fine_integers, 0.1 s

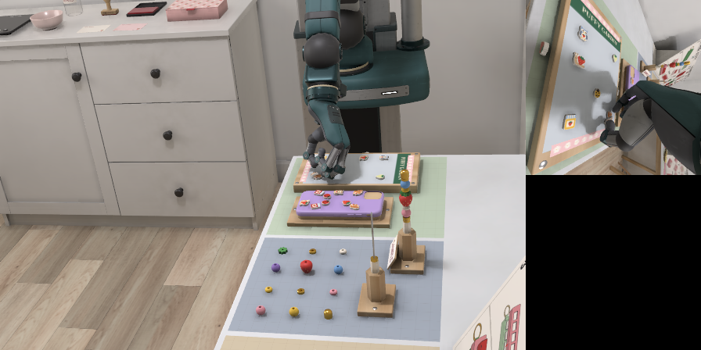R 583 -48 27, 17 -49 -86, 79 59 -18, 10, tips 18 29 107, 18 65 108, 7 44 73. Camera 1908 85 733, -87 -16 -46, -11 99 -12
58264,-4820,2712,11576,24522,-5397,1020,1764,2906,10651,1757,6488,10794,666,4363,7337

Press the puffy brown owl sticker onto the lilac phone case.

58277,-4837,3272,12808,24351,-4899,1006,1754,2920,10649,1690,6422,10793,666,4371,7352
